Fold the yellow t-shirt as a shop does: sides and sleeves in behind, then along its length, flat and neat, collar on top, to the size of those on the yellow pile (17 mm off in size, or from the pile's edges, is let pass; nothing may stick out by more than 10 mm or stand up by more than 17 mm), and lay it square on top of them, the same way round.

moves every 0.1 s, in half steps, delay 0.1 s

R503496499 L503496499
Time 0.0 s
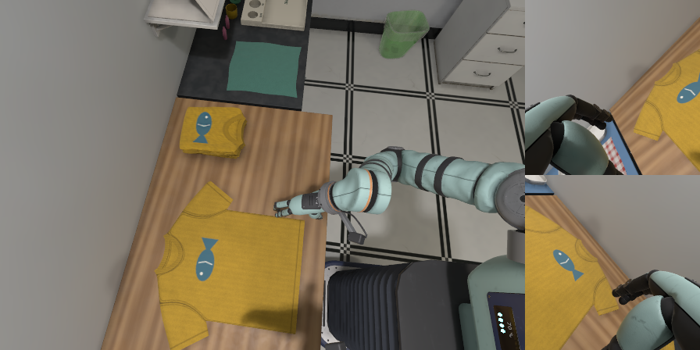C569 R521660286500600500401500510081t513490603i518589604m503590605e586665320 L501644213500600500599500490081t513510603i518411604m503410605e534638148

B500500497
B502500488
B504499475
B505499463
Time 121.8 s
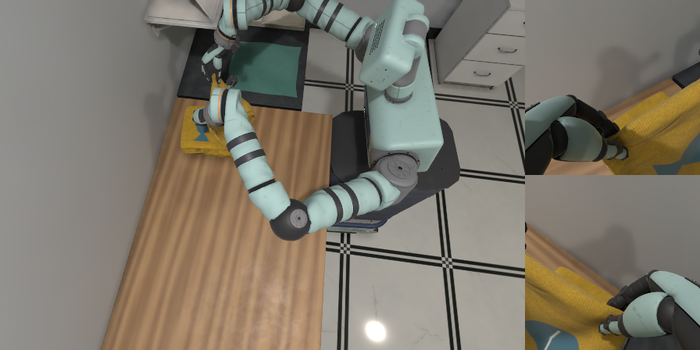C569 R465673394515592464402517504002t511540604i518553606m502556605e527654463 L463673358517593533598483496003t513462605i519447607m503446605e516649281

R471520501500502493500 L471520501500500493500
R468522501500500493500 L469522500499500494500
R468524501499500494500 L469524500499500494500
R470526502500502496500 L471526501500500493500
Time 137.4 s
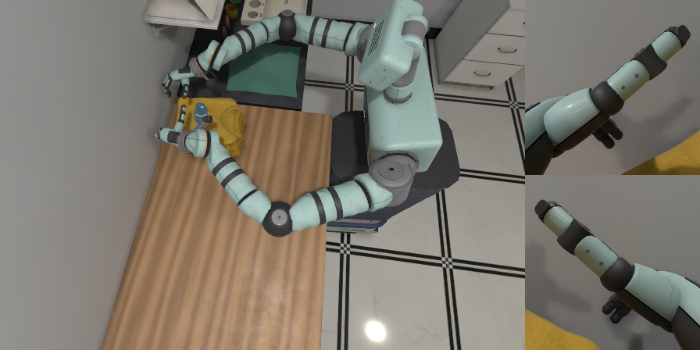C569 R424699400461586466408460504031t603515535i518559605m504558605e523678457 L424698359467585541593538496031t603485535i518441605m503441606e512674286

R503524499501500503500 L502524501499500502500
R504522500 L503522499
R504522500 L504522500497498501500
R506522499 L504522500496498502500
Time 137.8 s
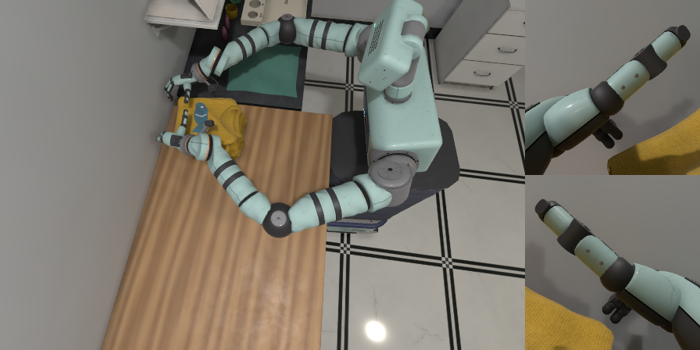C569 R424705399461586467409459504031t603515534i518559605m504558605e524681457 L424704359466585539592538496031t603485535i518441605m503441606e512678286

R503518499 L504518500496498502500
R503514499 L504514500497498501500
R507508500 L507508500498500499500
R510504499 L507504500498500499500
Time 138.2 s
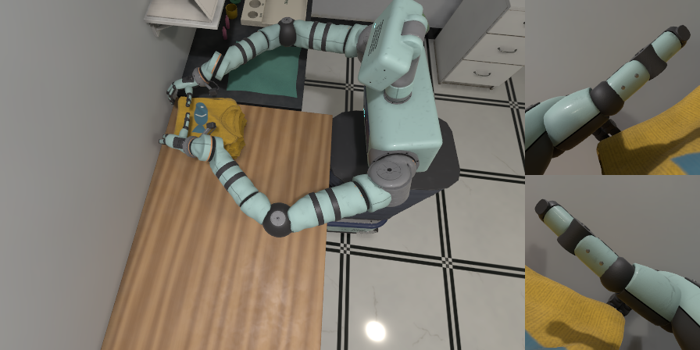C569 R424709399460586467409459504031t603515534i518559605m504558605e524684457 L425708359465586537592539496031t603485535i518441605m503441606e512680286

R510500499 L510500499
R510496499 L510498499
R510496499 L510496499
R512496500 L510496499
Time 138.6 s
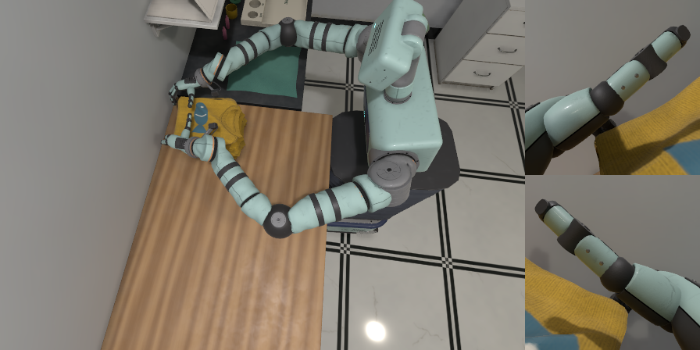C569 R426709399460586467409459504031t603515534i518559605m504558605e525684458 L426709359465586537592539496031t603485535i518441605m503441606e513680286

R512496500 L510496499e500496500
R512498500 L510496499e500496500
R513498499 L510496499
R513496499 L510498499
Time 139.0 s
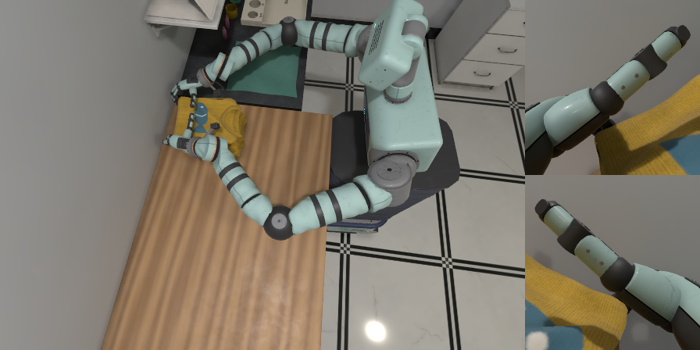C569 R428709399460586467409459504031t603515534i518559605m504558605e526685460 L428708359465586537592539496031t603485535i518441605m503441606e513680284

R510496499 L510498499
R508496498 L509496501
R508496498 L507496500
R507496500
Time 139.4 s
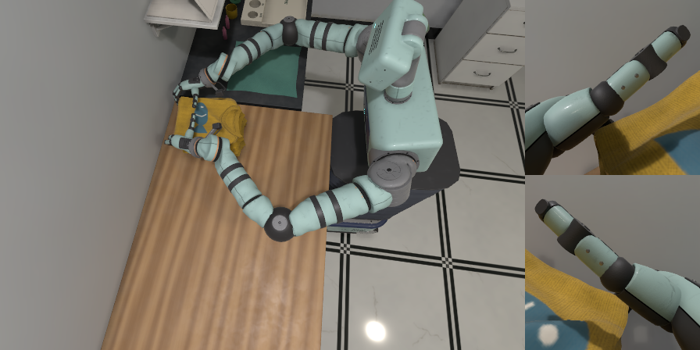C569 R430709399460586466409459504031t603515534i518559605m504558605e526685460 L429709359465586537592539496031t603485535i518441605m503441606e513680284

hold
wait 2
R504498500 L504496500
R507498500499500502500 L506498502501500503500
R507498500 L507500500
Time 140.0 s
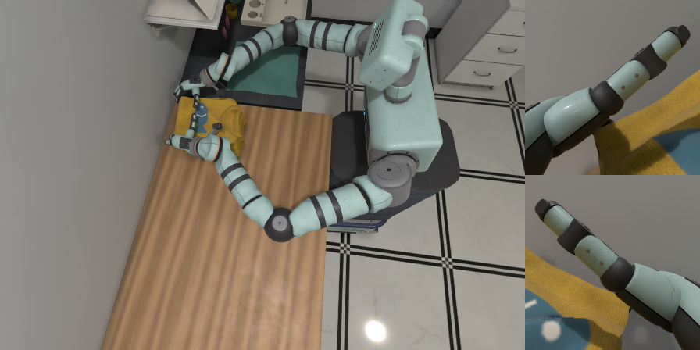C569 R430709399460585466409459504031t603515534i518559605m504558605e527686461 L430709359465586537592539497031t603485535i518441605m503441606e513681283

R510498499501500503500 L507498500
R510498499 L508498498501500503500
R510498499501500503500 L508500498500500504500
R510500499 L507500500
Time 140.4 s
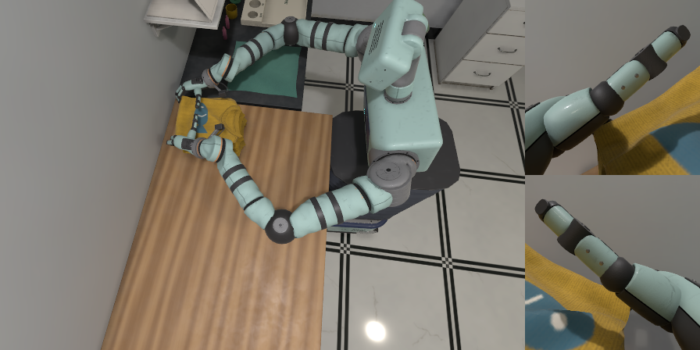C569 R431709399459585467410458504031t603515534i518559605m504558605e527687462 L431709359463585537591541497031t603485535i518441605m503441606e514681282

R510500499499500502500e502500501 L507500500501500503500
R510500499499500502500 L509500501
R510498499501500503500 L509498501501500503500
R507498500 L507498500
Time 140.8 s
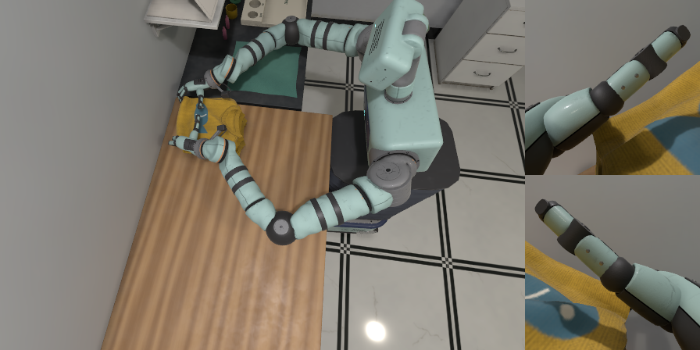C569 R433710399458584466410456504031t603515534i518559605m504558605e528687463 L432710359462585537590542497031t603485535i518441605m503441606e515683282

hold
L503498499
hold
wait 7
R497494498 L497496501
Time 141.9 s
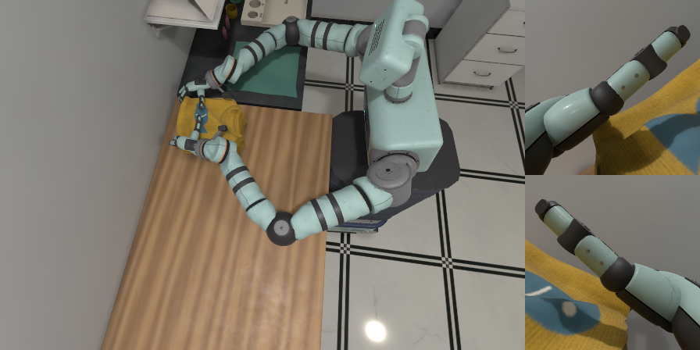C569 R433710399457584467410456504031t603515534i518559605m504558605e528688463 L432710359461584537590543497031t603485535i518441605m503441606e515683281

R488494500 L490494501
R483492501 L486492500
R484488499 L486488500
R488482500499500497500 L490482501498500499500
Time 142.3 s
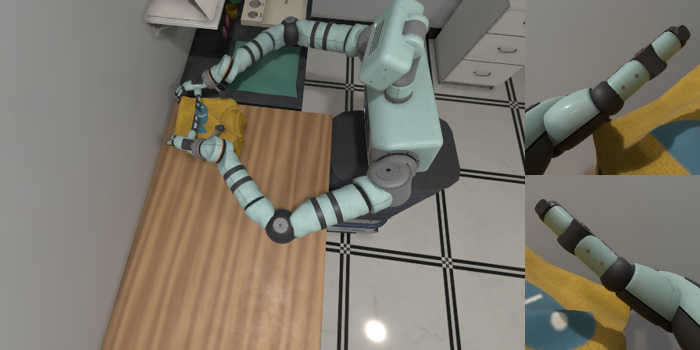C569 R430709399457584467410456504031t603515534i518559605m504558605e527687462 L429709359461584537590543497031t603485535i518441605m503441606e514683283

R494480501 L496478500499500497500
R499474502 L500474500
R500470500501500498500 L500470500501500498500
R502470501499500497500 L501472498
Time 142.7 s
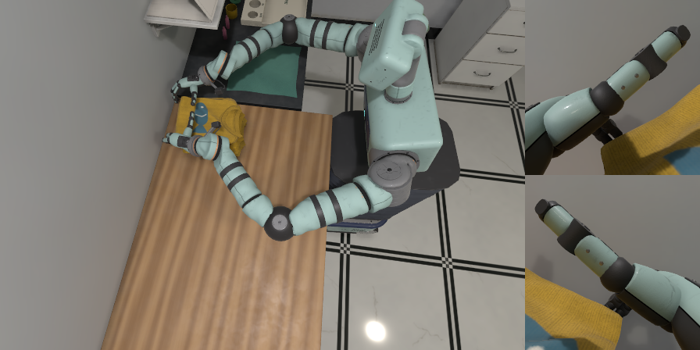C569 R428705399459585466410457504031t603515534i518559605m504558605e526684460 L428705359463585537591541496031t603485535i518441605m503441606e513680284

R504470500499500497500 L504472498499500497500
R507470500499500497500 L507470500499500497500
R511470498500500496500 L512472500500500496500e496476502
R514472497500500496500 L514476500500500496500
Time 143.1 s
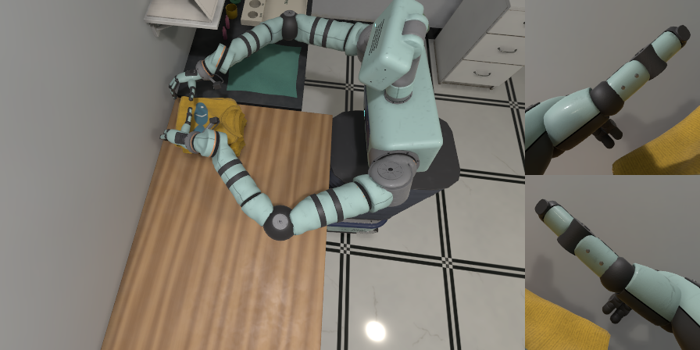C569 R429698399461586466408460504031t603515534i518559605m504558605e525679461 L429699359465586537592539496031t603485535i518441605m503441606e513674284

R517478499500500496500 L515480498500500496500
R519488500500500496500 L517488499499500494500
R520494498500500496500 L520494498
R523496498500500496500 L522496499500500496500
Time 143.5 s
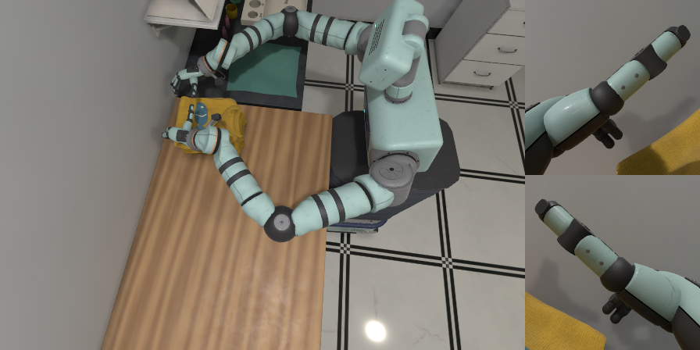C569 R432696399464587466407463504031t603515534i518559605m504558605e525677462 L432697359468587537593536496031t603485535i518441605m503441606e513672282

R523496498499500497500 L520498498500500496500
R519496500499500497500 L517496499499500497500
R514498500499500497500e501494503 L514496500499500497500
hold
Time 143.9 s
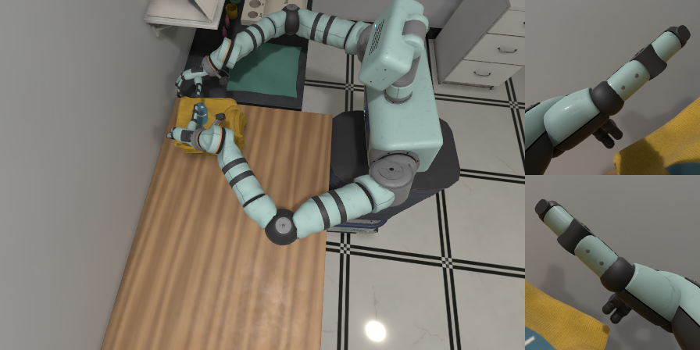C569 R437696399466588466406465504031t603515534i518559605m504558605e527676464 L435697359470588537594533496031t603485535i518441605m503441606e514672280

hold
R503496499 L503498499
hold
hold
R503500499 L503500499
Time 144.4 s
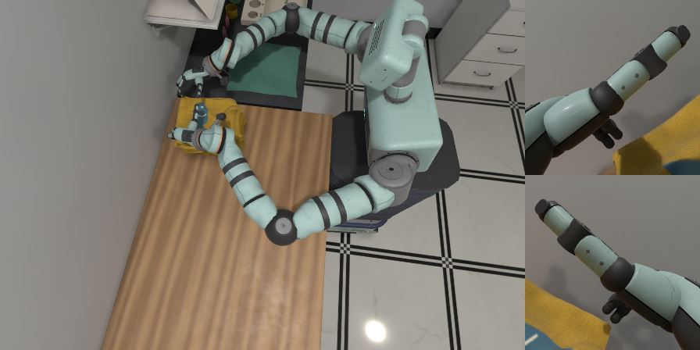C569 R437696399466588466406465504031t603515534i518559605m504558605e527676465 L436697359470588537594533496031t603485535i518441605m503441606e514672280

R501504498 L502504501
R499508497 L502508501
R499512497 L502512501
R502514497 L502512501
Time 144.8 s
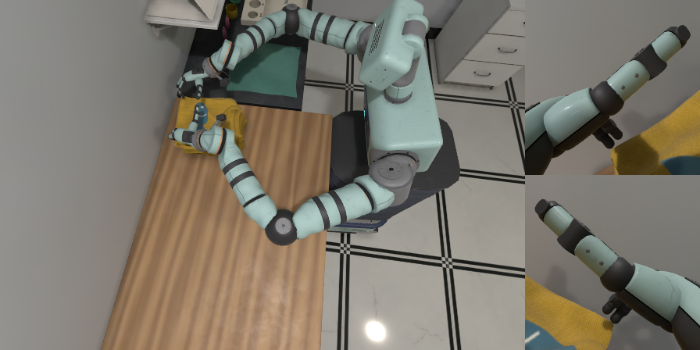C569 R436698398466588466406465504031t603515534i518559605m504558605e527676464 L435699359470588536594533496031t603485535i518441605m503441606e514673280

R501514498 L500512500
R498514499 L500514500
R498516499 L500514500
R498518499 L497514501
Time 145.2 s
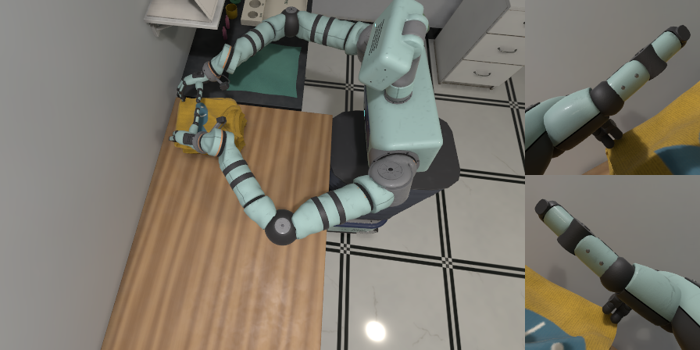C569 R436702398466588466406465504031t603515534i518559605m504558605e527679463 L435703359470588537594533496031t603485535i518441605m503441606e514675281

R497518501 L497516501
R497518501 L500516500
R497516501 L500514500
R500512500 L500510500
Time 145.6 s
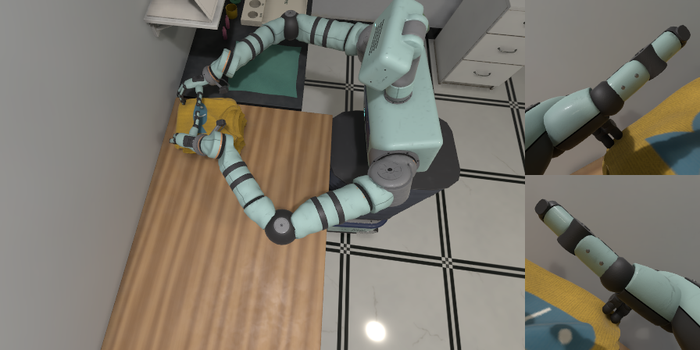C569 R435706398466588466406465504031t603515534i518559605m504558605e527681463 L434706359470588537594533496031t603485535i518441605m503441606e514677281

R500508500 L500506500
L500504500
L502504501
R503496499499500497500 L502498501
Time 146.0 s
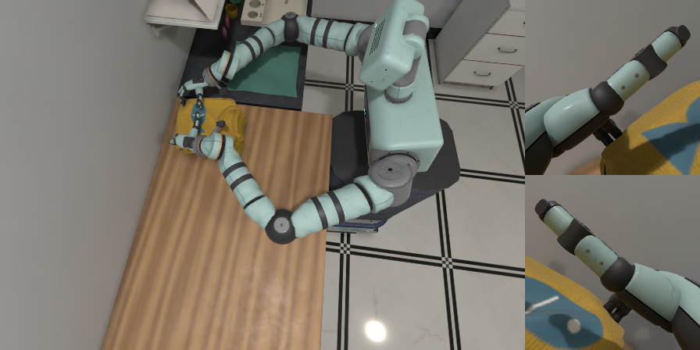C569 R434708398466588466406465504031t603515534i518559605m504558605e526683462 L434708359470588537594534496032t603485535i518441605m503440605e514678282

R504488500 L504492500499500497500
R504478500499500497500 L504482500500500496500
R507468500 L507470500500500496500
R510460499501500498500 L510462499
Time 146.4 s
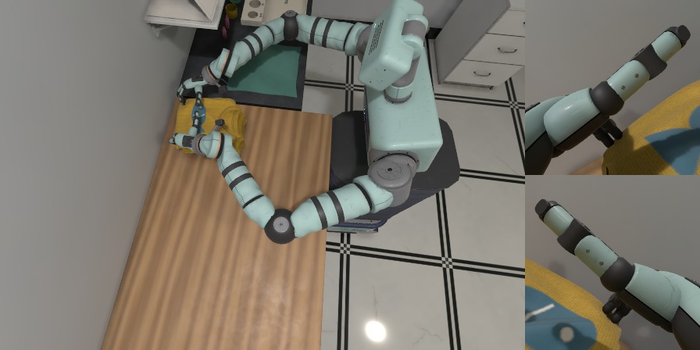C569 R435705398468588466406467504031t603515534i518559605m504558605e526680463 L434705359472589536595531497031t603485535i518441605m503441606e513676282

R510458499500500496500 L509460501499500497500
R507462500 L506466499e497476505
R504472500 L504476498501500498500
R504484500 L503484499
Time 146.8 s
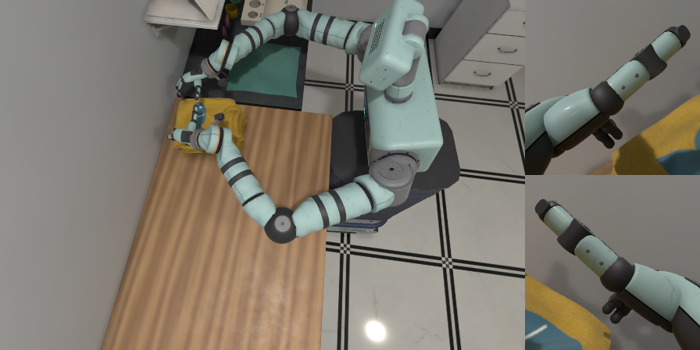C569 R436697398470589466405469504031t603515534i518559605m504558605e526676463 L435698359473589536595530497031t603485535i518441605m503441606e513671281

hold
hold
hold
R510496499 L510496499
R517492499501500498500 L518492497498502499500
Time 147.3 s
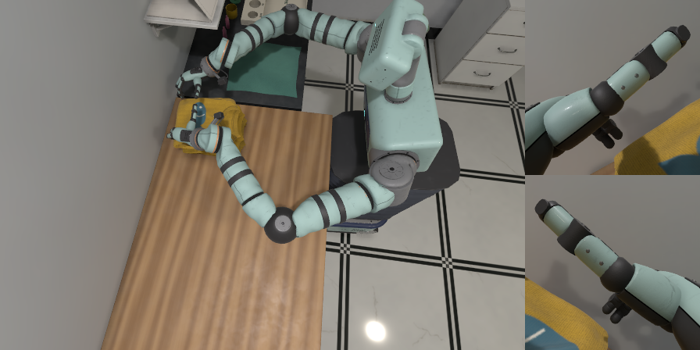C569 R436697398470589466405469504031t603515534i518559605m504558605e526676463 L435697359474589537595530497031t603485535i518441605m503441606e513671281

R526490500 L525490494
R533488500499502497500 L531486491501502498500
R540486500e508488517 L539486491
R547484501500502496500 L542484489499502497500
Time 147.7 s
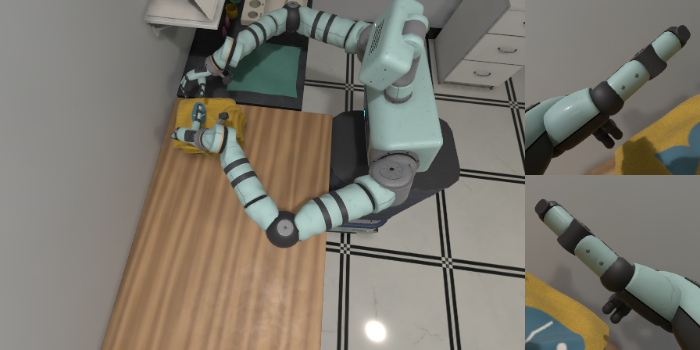C569 R441696398471589466405470505031t603515534i518559605m504558605e528675466 L440696358475589537596529495031t603485535i518441605m503441606e515670278

R547482504500502493500 L542482489499502494500
R546480506500500493500 L542480489500502493500
R546482506500500493500 L544482487500500493500
R546482506500500493500 L544482487500500493500
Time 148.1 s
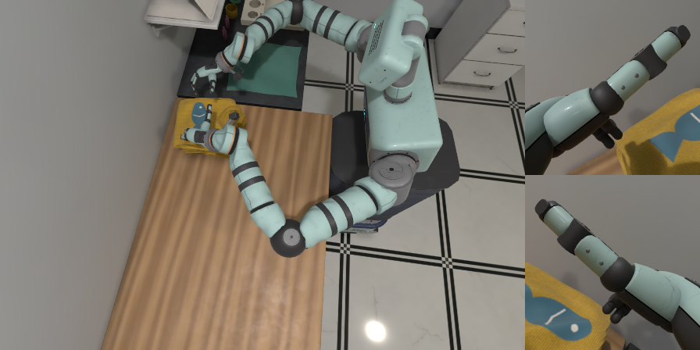C569 R451693399473590466404474506031t603515534i518559605m504558605e531671471 L449693355478590537596526494031t603485535i518441605m503441606e517667272

R545482507499500490500 L542482489498500492500
R545482507499500490500 L542482486499500490500
R545480507500500493500 L542480486499500490500
R546480510501498491500 L542480486500500493500
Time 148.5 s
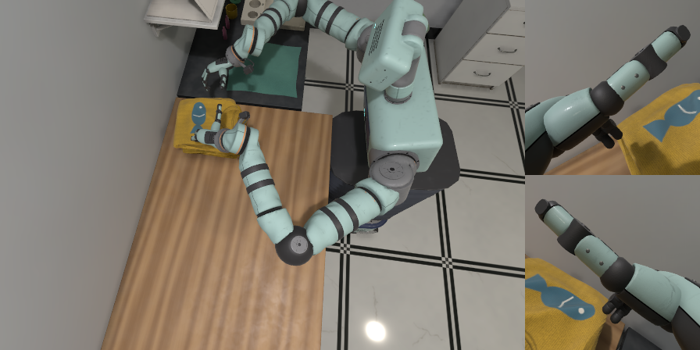C569 R461689400479592466402480506031t603515534i518559605m504558605e534667475 L458690352483592536598520494031t603485535i518441605m503441606e520664268

R545480512499498490500 L540480485499500490500e515476484
R542478512499500490500 L538478484499500490500
R542476512500500488500 L538478484500502488500
R542478512500500488500 L538478484499502487500
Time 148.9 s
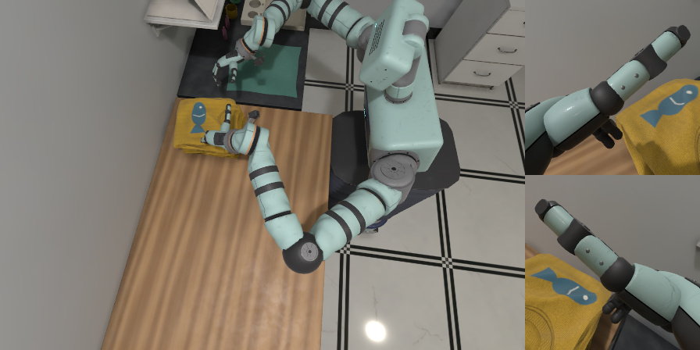C569 R470685403485593465401486506031t603515534i518559605m504558605e539663479 L467686349489593536599514495031t603485535i518441605m503441606e524658263

R536478514500500488500 L534476484499500487500
R534478514499500487500 L533478485499500490500
R530480512499500490500 L527480487499500490500
R525484509500500493500 L524484489498500492500
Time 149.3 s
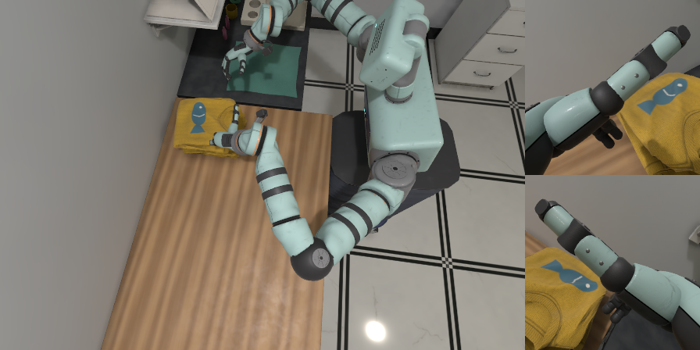C569 R479681405493593465400495506031t603515534i518559605m504558605e543658483 L474681346497593536600505494031t603485535i518441605m503441606e528654260

R519486507500500493500 L517488492499500494500
R513490506 L510490495500500496500
R508494503 L507492497
hold
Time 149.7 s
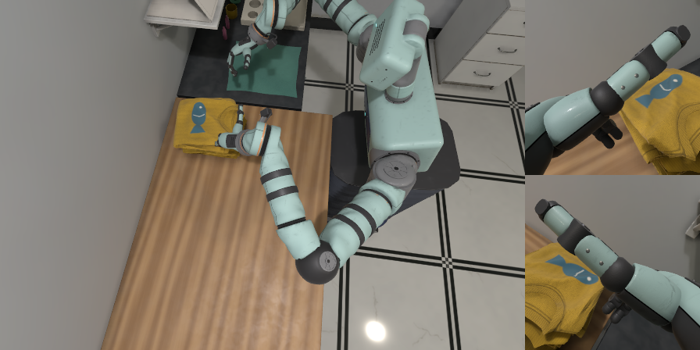C569 R483679407497594465400500506031t603515534i518559605m504558605e545655484 L478679344502594535600500494031t603485535i518441605m503441606e530652258

hold
hold
hold
L504500500500500504500
L508502503499500509500
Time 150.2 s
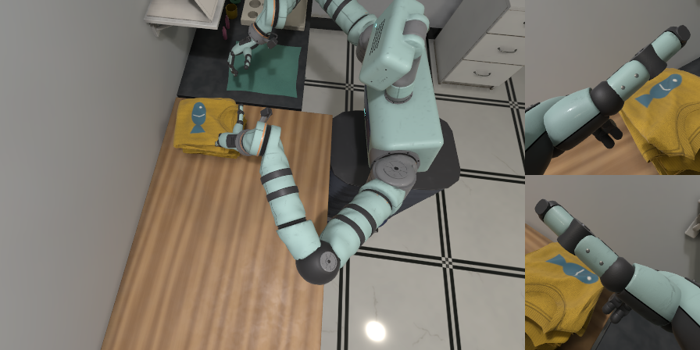C569 R483679407497594465400500506031t603515534i518559605m504558605e545655484 L478679344502594535600500494031t603485535i518441605m503441606e530651258

L510506506500500512500
L512508507499500516500
L514512509497500519500
L514516511498500522500
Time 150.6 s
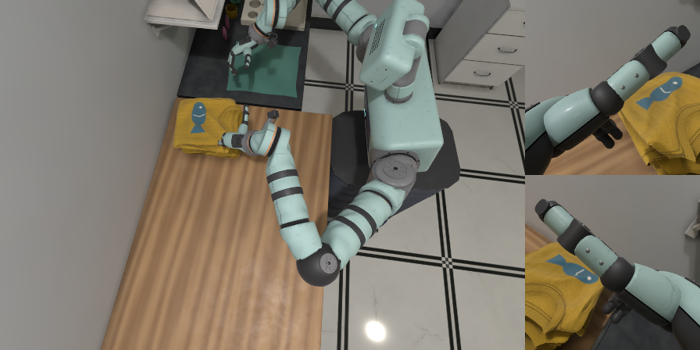C569 R483679407497594465400500506031t603515534i518559605m504558605e545655484 L480682345490593534599513494031t603485535i518441605m503441606e530653257

L516518512499502523500
L518518513498502522500
L518520513498500522500
L516522512498500525500
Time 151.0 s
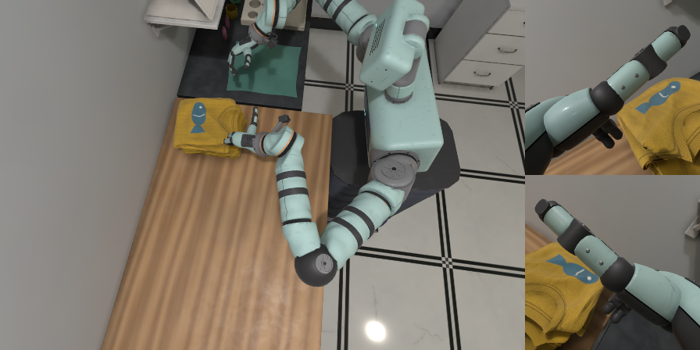C569 R483679407497594465400500506031t603515534i518559605m504558605e545655484 L483686348476591533596528493031t603485535i518441605m503441606e530656257

L516522512498500525500
L518522513498500522500
L518524513498498522500
L516526512497498524500
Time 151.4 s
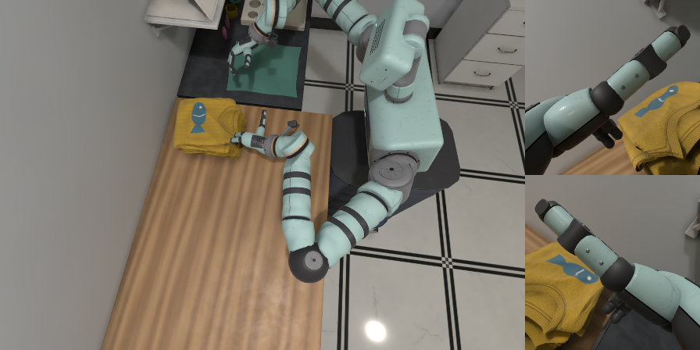C569 R483679407497594465400500506031t603515534i518559605m504558605e545655484 L485692351458585532588546493031t603485535i518441605m503441606e526665260

L516528512498498525500
L516530515499498523500e483548523
L516530515498498522500
L516530515497498524500
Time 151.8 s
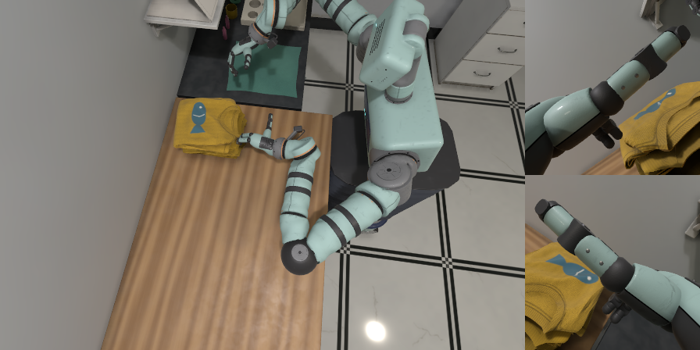C569 R483679407497594465400500506031t603515534i518559605m504558605e545655484 L488698353445577530580560494031t603485535i518441605m503441606e523673263

L518530513498498522500
L516530512499498521500
L512526510498498518500
L511522509499500513500
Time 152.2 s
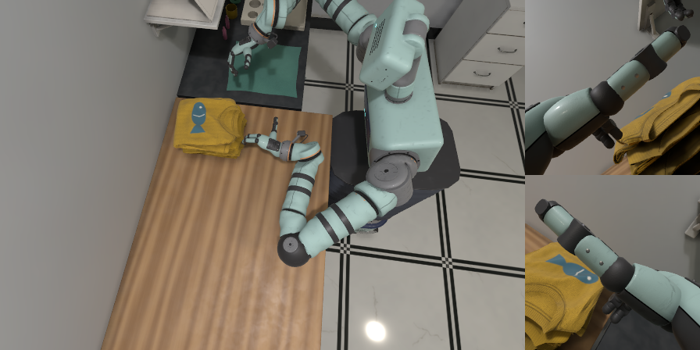C569 R483679407497594465400500506031t603515534i518559605m504558605e545655484 L490704356432568528569572494031t603485535i518441605m503441606e522685268

L509516508500500512500
L507510504e496510510
L504504500501500503500
L503498499499500502500
